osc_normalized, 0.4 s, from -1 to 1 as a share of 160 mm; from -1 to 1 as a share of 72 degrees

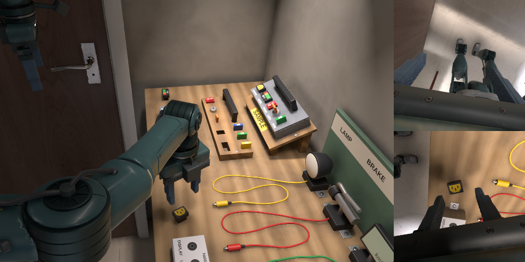R 553 -73 87, 0 -1 -100, 97 24 0, 54. L 293 196 299, 0 0 -100, 0 -100 0, 110. Base. Camera 404 -546 650, 28 74 -61, 94 -34 2

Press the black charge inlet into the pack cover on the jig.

[-0.004, 0.003, -0.018, -0.001, 0.005, -0.007, 0.03, 0.000, 0.000, 0.000, 0.000, 0.000, 0.000, -1.00, 0.000, 0.000, 0.000]
